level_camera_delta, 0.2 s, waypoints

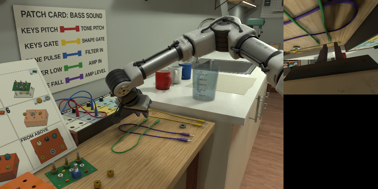R 0 330 809, 31 70 64, -91 1 42, 22. Base. Camera 342, 0 30 95, 100 0 0

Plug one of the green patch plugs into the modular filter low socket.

R509514513500502500500 B500500500
